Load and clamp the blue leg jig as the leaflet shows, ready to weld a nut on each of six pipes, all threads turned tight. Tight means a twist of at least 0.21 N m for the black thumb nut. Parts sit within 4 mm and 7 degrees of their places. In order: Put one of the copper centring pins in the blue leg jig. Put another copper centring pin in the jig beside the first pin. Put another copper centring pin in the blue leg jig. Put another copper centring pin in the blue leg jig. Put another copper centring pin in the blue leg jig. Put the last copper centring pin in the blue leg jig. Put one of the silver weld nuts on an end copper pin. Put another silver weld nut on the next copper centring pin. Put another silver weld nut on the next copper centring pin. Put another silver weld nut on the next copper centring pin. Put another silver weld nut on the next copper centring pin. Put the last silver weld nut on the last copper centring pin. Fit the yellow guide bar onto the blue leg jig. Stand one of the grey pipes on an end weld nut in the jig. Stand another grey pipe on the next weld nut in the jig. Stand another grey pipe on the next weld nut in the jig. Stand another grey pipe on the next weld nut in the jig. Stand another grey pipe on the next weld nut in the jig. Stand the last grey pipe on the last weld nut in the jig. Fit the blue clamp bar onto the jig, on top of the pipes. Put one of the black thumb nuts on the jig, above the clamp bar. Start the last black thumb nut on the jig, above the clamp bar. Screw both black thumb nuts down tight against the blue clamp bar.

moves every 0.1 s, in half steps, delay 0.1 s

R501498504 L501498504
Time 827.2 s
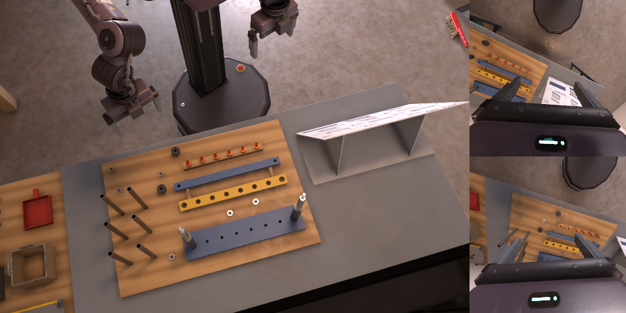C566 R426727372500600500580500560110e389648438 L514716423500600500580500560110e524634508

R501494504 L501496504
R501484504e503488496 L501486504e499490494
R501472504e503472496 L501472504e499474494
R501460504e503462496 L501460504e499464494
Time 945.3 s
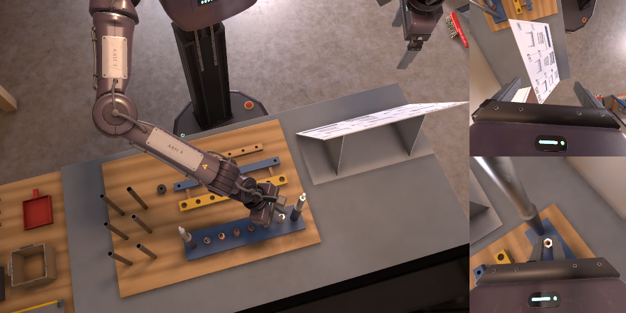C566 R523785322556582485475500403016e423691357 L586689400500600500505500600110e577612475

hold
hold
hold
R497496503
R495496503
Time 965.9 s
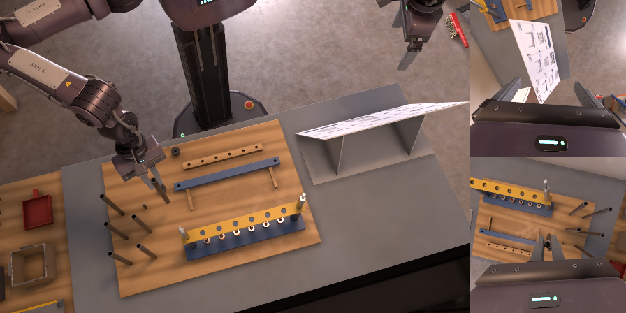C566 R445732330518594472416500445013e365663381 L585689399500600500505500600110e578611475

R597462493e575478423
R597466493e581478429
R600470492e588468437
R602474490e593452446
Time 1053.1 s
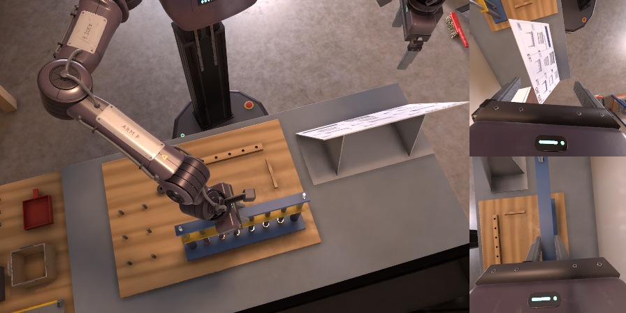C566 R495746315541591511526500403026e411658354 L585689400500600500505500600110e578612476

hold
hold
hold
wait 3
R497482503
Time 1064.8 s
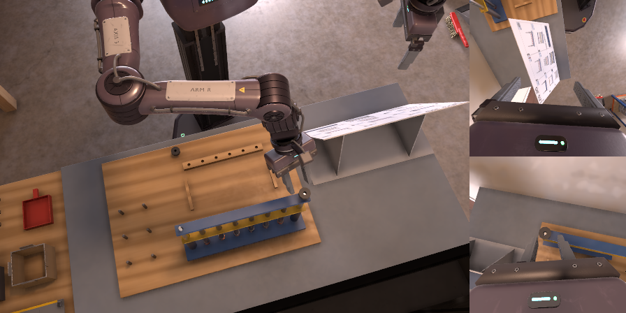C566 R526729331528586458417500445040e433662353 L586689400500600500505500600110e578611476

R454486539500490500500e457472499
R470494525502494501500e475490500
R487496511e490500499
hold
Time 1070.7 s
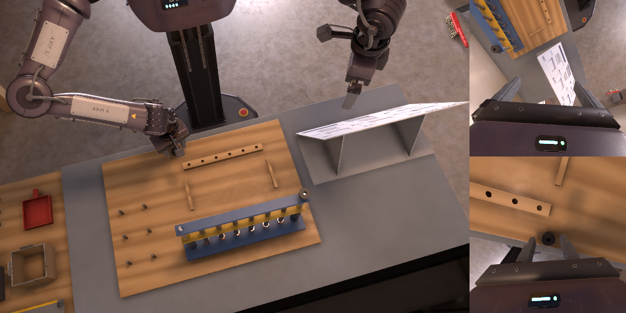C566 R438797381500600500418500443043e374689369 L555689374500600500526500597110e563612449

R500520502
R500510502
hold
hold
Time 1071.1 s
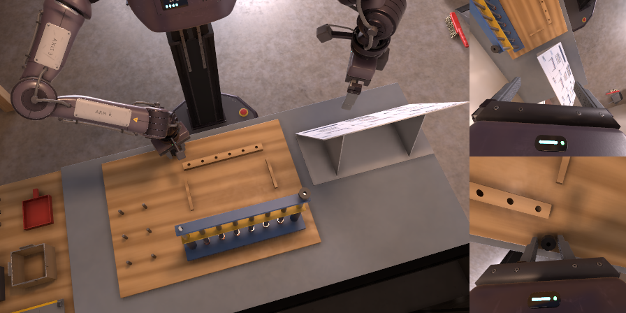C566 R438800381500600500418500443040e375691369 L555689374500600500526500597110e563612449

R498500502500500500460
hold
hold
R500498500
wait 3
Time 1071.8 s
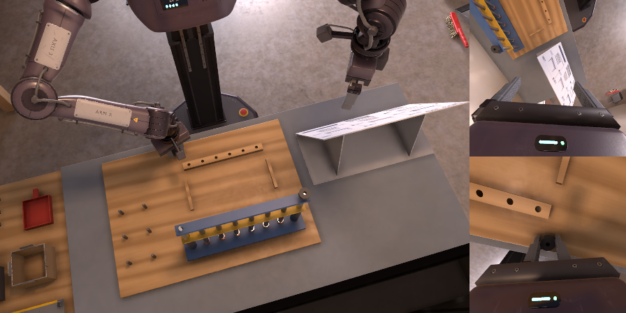C566 R438800381500600500418500443029e375691369 L555689374500600500526500597110e563612449

hold
R498484502 L496502500500488500460
R500464498498498500500 L494506494500472500460
R503438480500488500500 L491512485500450500460
R508418460500474500500e501448484 L487516477500428500500
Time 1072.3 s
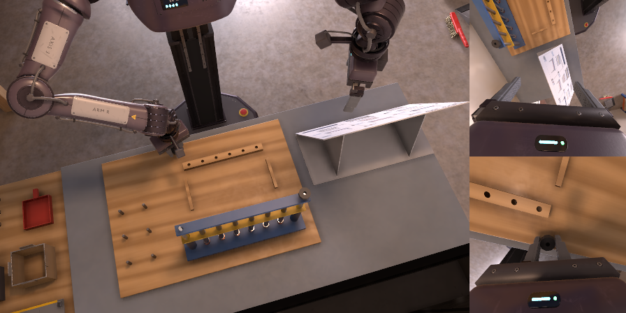C566 R438792379500600500421500439029e374687369 L554691372500600500503500600107e563613447

R514412435500460500500e507438480 L486520473500414500460
R519416415500448502500e513436479 L486522471498406500460
R519420409500444502500 L486522471498404498472
R521418409500442500500 L484522473500402500500
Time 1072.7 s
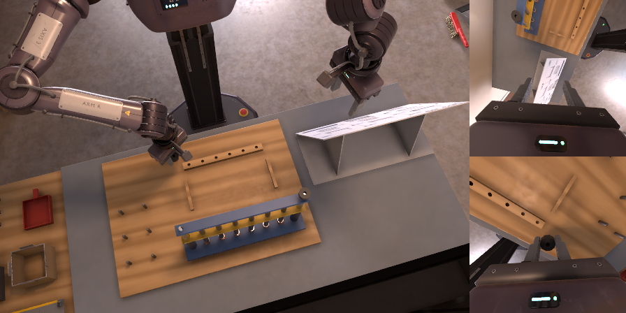C566 R442774361500600500448500415029e375673365 L551696365500600500438500578050e564617439

R521418409500442500500 L483522475500402500500
R521418409500444500500 L484522473498404500500e494518462
R519420409500444500500e543432488 L484522471498404500500e492516461
R521420409500444500500e555418491 L486522471500404500500e486512461
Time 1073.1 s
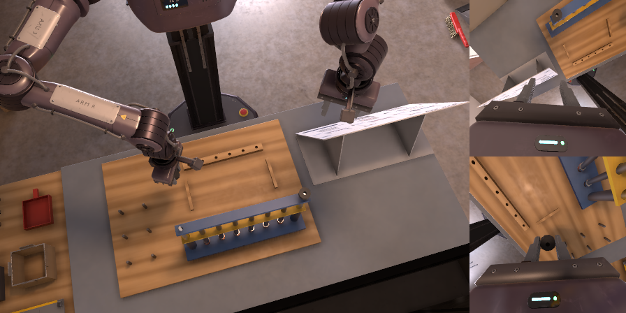C566 R447756341500600500490500401029e381660362 L548701358500600500401500515050e564622431

R521418407498444500500e562424496 L486522473500402500500e482510463
R519418407498442500500e564442498 L486522473500402500500e484516461
R519418409500442500500 L486522473498404500500
R519422411500444500500 L484522473498404500500e484520461
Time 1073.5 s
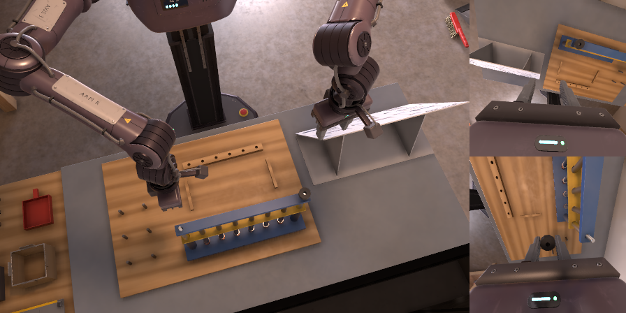C566 R452738319500600501533500406029e395646362 L545707351500600500418500443050e561625424

R519436419498448500500e592470505 L484522471500404500500e476514461
R516454433498456500500e592478509 L484522471500404500500e478520459
R508484460498474500500 L484522473500402500500e480526459
R501512490 L485522475500402500500e476520463
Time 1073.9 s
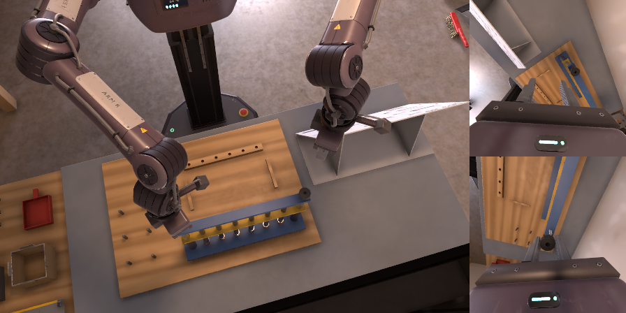C566 R456728304500600500561500421029e410640363 L542712344500600500479500402050e558629417

R496516504 L484522473500404498500e474522462
R496506504 L482520471500404498500e474526460
L482522471500402500500e470522462
L484522473498402500500e472526464
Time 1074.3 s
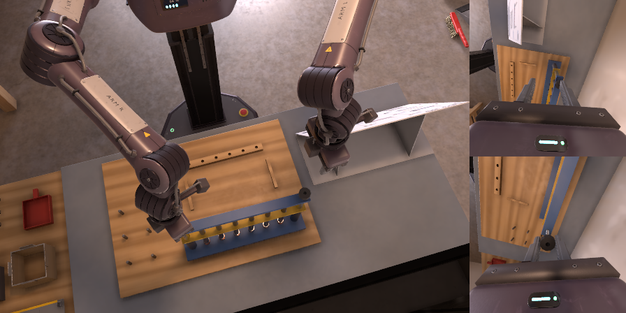C566 R456730304500600500561500421029e410641363 L538717337500600501551501414050e553633410

L486522473498404500500e470528464
L486522473500404500500e466528464
L486522473500404500500e464530464
L486524473500406500500e462530466
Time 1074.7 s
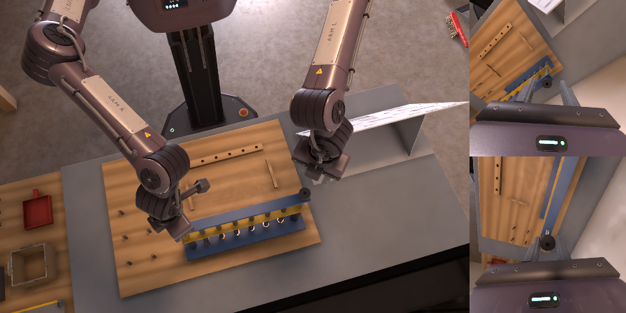C566 R456730304500600500561500421029e410642363 L535723330500600501596500472050e547638403

L485526475500412500500e464534468
L487530479498422500500e470540470
L493532490498454500500
L498530500500484500500
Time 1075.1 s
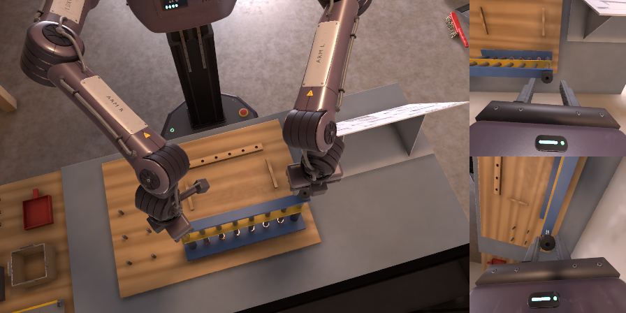C566 R456731304500600500561500421029e410642363 L533730325500600500597500526050e543645399

L500518504
L500506506
L500498506498502500500
hold
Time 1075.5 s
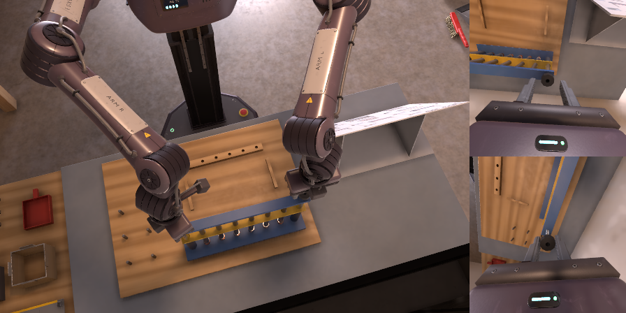C566 R456730304500600500561500421029e410642363 L533732325500600500596500527050e542647398

hold
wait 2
R498500506 L498500506
L496500506
R498498506
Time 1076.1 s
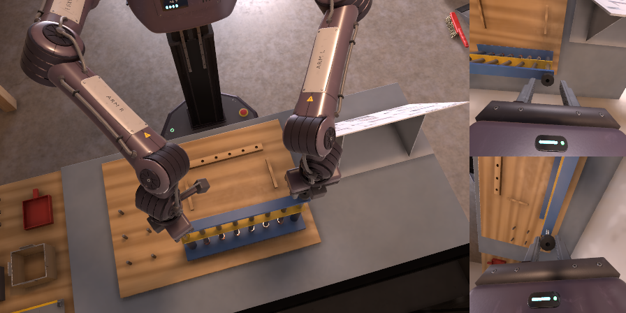C566 R456731304500600500561500421029e410642363 L533732325500600500596500527050e543646399

L498498506
hold
hold
R498500504 L500500504500500500490
L500506504
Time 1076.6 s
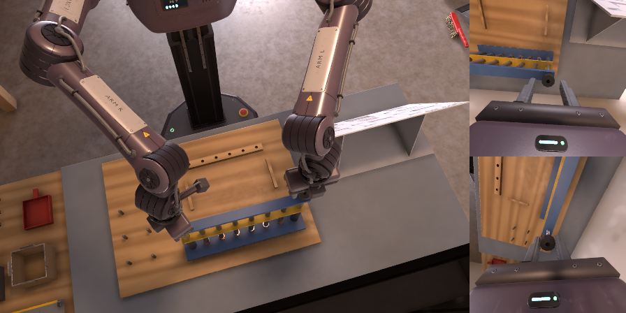C566 R456731304500600500561500421029e410642363 L532732325500600500596500527050e543646399

R498502504 L500510504
L502510504
R498502504 L502510504
R498504504 L500510504
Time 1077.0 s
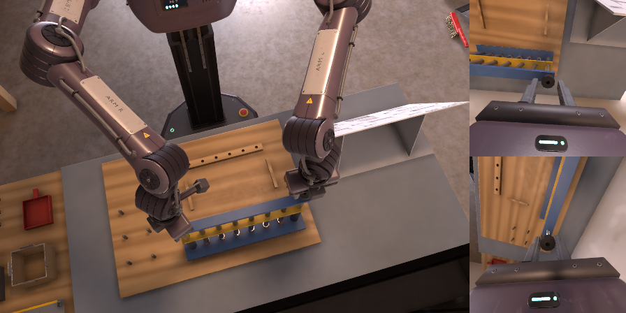C566 R455731304500600500561500421029e409642363 L533735325500600500596500527040e543648398

L500510504
R500502504 L500510504
R500502504 L500510504
R498504504 L500508504
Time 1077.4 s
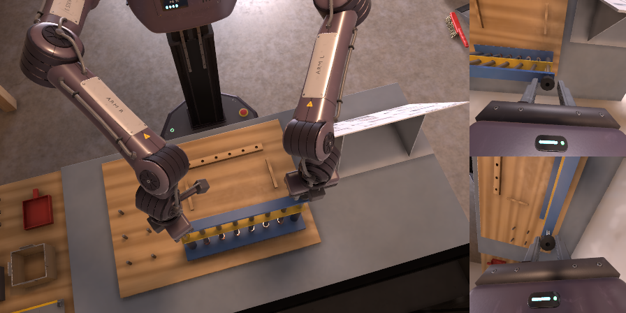C566 R456732304500600500561500421029e410642363 L533737325500600500596500527040e543649398

R498504504 L498508504
R498506504 L498510506500500500460
R498506504
R498508502
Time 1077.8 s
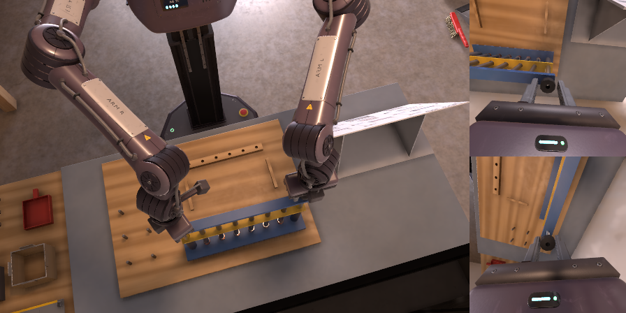C566 R455734304500600500561500421029e410643362 L533739325500600500596500527040e543650398

R498508502
R500510504
R500510504
R498510504
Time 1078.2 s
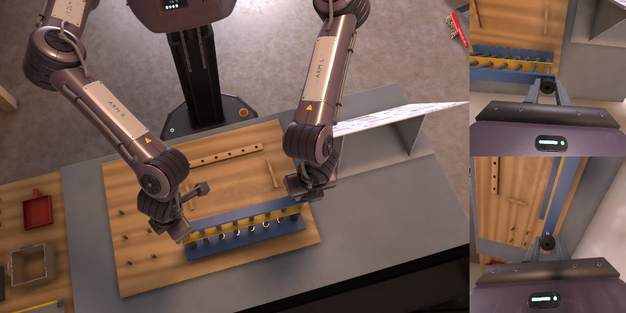C566 R455736304500600500561500421029e410645362 L533739325500600500596500527029e543650398

R498510504
R498508504
R498508504
R498508506
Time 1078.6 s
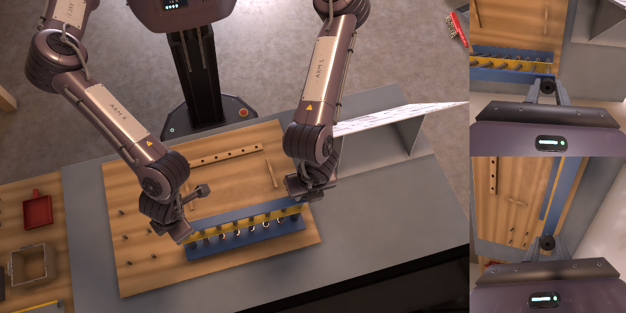C566 R455738304500600500561500421029e410646362 L533739325500600500596500527029e543650398

R500506506
R500504504
hold
hold
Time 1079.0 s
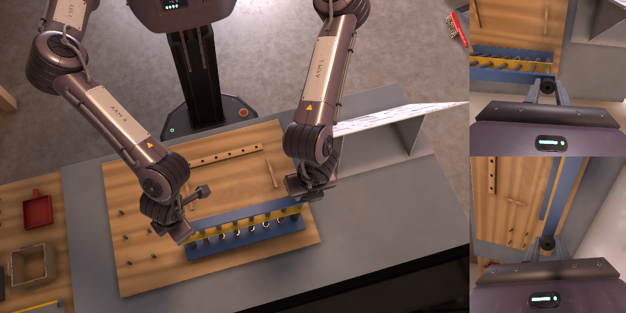C566 R455740304500600500561500421029e410646362 L533739325500600500596500527029e543650398

R500502504500548500500 L500500504500546500500
R500502504500598500500 L500500504500594500500
R500502504500614500500 L500500504500608500500
R500502504500616500500 L500500504500608500500
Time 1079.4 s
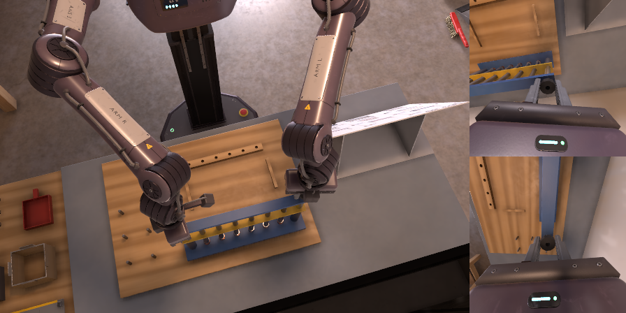C566 R455740304500600500528500404029e410649361 L533739325500600500600500491029e543649398

R498502504500616500500e506520496 L500500504500608500500e488500495
R498502504500616500500e508508498 L500500504500610500500e492508496
R500502504500618500500e510506501 L500500504500610500500e492512494
R500502504500618500500e510508501 L500500504500608500500
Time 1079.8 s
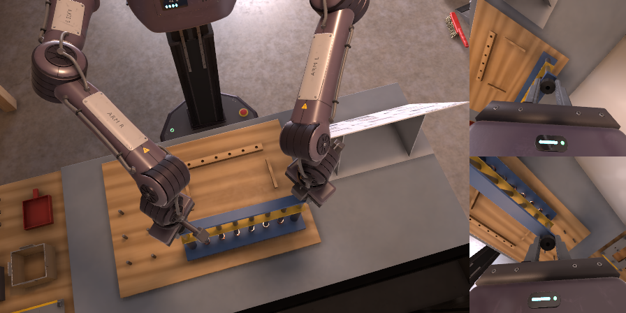C566 R455740304500600500434500424029e409652360 L533740325500600500551500414029e542647398

R500502504500616500500e510506501 L502500504500608500500e490504495
R498502504500616500500e512504501 L502500504500610500500e492510494
R498502504500618500500e510506501 L502500504500610500500e492510494
R498502504500618500500e510508501 L502500504500610500500e492508494
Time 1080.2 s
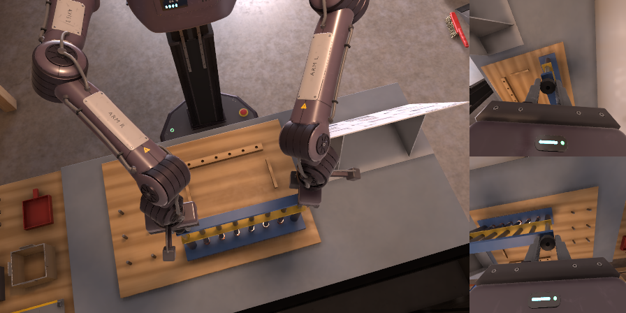C566 R455740304500600500400500504029e409652360 L533740325500600500470500405029e542647398

R498502504500616500500e510508501 L500500504500610500500e490506493
R498502504500616500500e510506501 L500500502500608500500e488506493
R498502504500618500500e510508501 L500500502500608500500e490508493
R498502504500616500500e510508501 L500500502500610500500e492508496
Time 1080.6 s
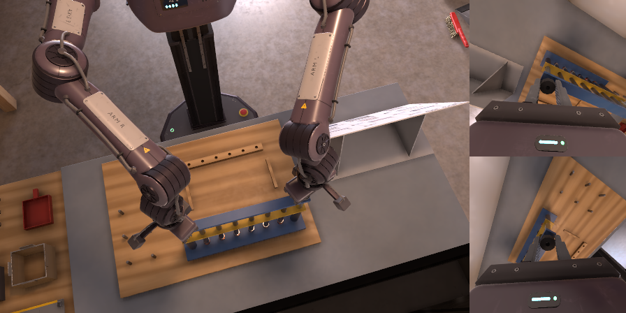C566 R455740304500600500440500580029e409652360 L533740325500600500409500460029e542647398

R498502504500616500500e510508501 L500500502500610500500e492508496
R498502504500616500500e512506501 L500500502500610500500e492508494
R498502504500616500500e510506501 L500500502500608500500e490506493
R498502504500616500500e510506501 L500500502500608500500e492506496
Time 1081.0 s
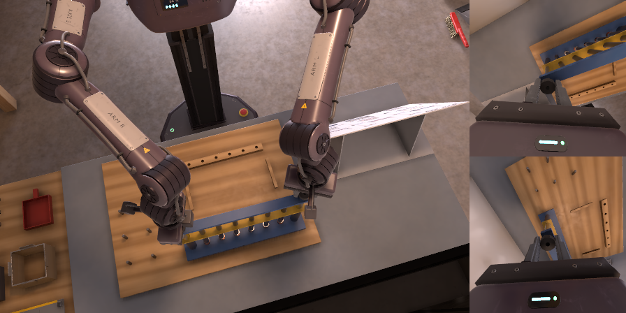C566 R455740304500600500525500597029e409652360 L533740325500600500409500542029e542647398

R498502504500616500500e510508501 L500500502500610500500e492508496
R498502504500616500500e510506501 L500500502500610500500e492510494
R498502504500616500500e508506500 L500500504500610500500
R498502504500612500510 L500500504500604500510e486494495
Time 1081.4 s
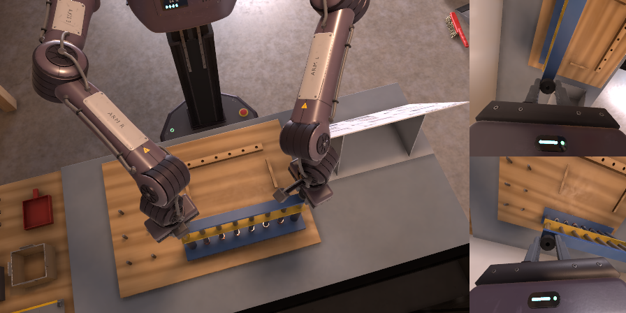C566 R455740304500600500591500541029e409652360 L533740325500600500471500596029e542646398

R498502504500588500507 L500500504500572500507
R498502504500558500500 L500500504500538500500
R498502504500530500500
R500500504 L500498504500504500500
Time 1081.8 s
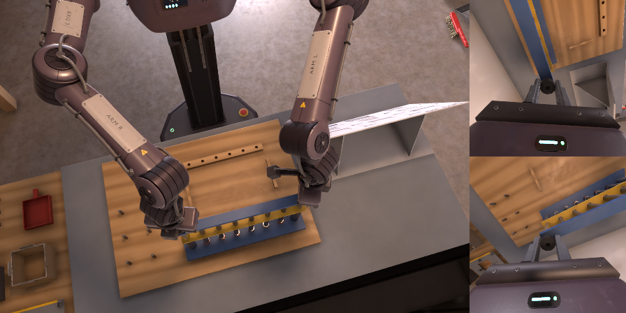C566 R455740304500600500599500484039e409655360 L533740325500600500517500598032e541644398

hold
hold
hold
hold
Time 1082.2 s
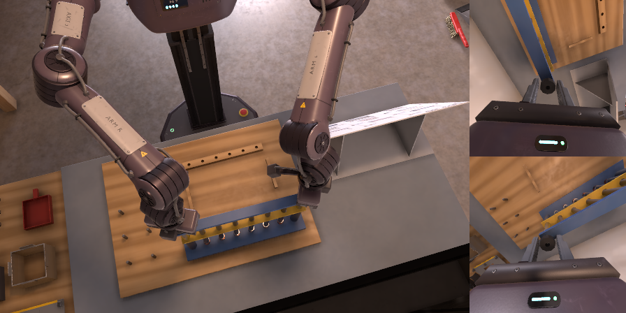C566 R455740304500600500598500482036e408655360 L533740325500600500518500598036e541644398

hold
R498500504500450500500e516490503 L500500502500450500500
R500500506500400500500 L500500504500400500500
R500496504500386500500 L500500506500384500500
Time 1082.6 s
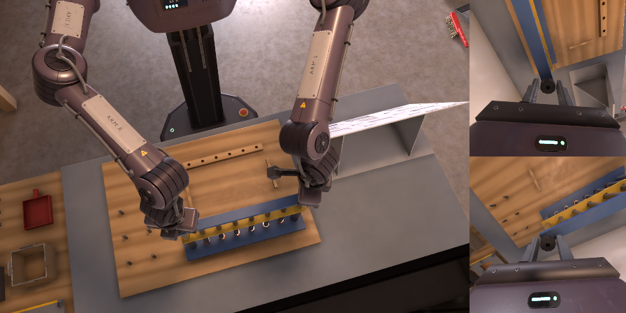C566 R455741304500600500600500509036e409652360 L533740325500600500491500600036e542647398

R498498504500386500500e522482505 L500500504500384500500
R498498504498386500500 L500498504500386500500
R498498504498384500500 L500498506500386500500e494520494
R498498506500384500500e516502501 L500500506500384500500e490512493
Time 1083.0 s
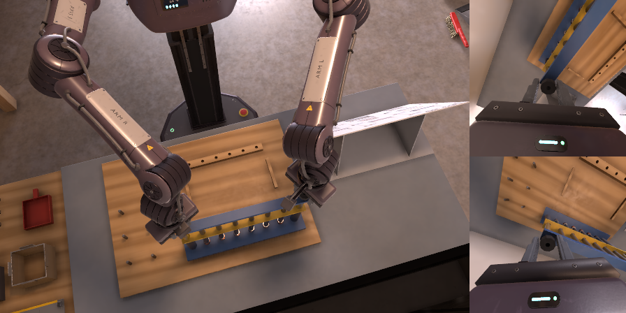C566 R455740304500600500565500576036e410648361 L533740325500600500424500565036e544651398

R498498504500386500500e514512499 L498498504500384500500e486508491
R498500504500386500500e512510499 L498498504500384500500e488508493
R498500504500384500500e512506501 L498500504500386500500e488506493
R498498504500384500500e512506501 L500500504500384500500e488506493
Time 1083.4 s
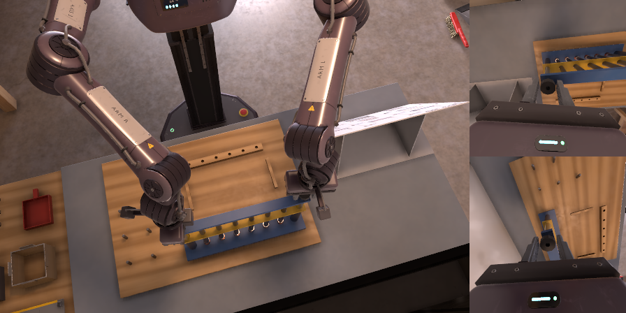C566 R455740304500600500470500596036e410647362 L533740325500600500405500470036e544652398

R498498504498384500500e512506499 L500498506500384500500e488506493
R498498504498386500500e512508499 L500498506500384500500e488506493
R498498504500386500500e512510499 L500498506500384500500e486506491
R498498504500384500500e512508499 L498498504500386500500e484508491
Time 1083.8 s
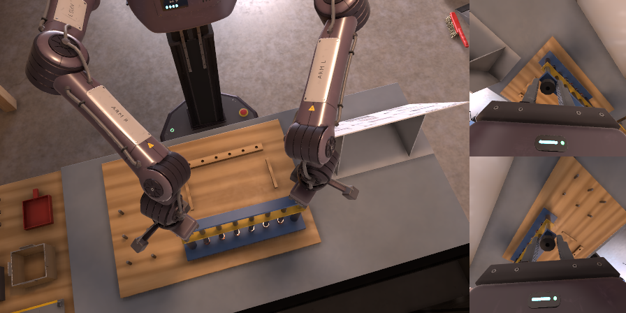C566 R455740304500600500407500537036e410647361 L533740325500600500464500407036e544652398

R500500504500384500500e512508501 L498500504500386500500e486506491
R500500504500384500500e512508501 L500500506500384500500e486506491
R498498504500384500500e510506501 L500498506500384500500e486506491
R498498504500386500500e510506501 L500498506500384500500e486508491
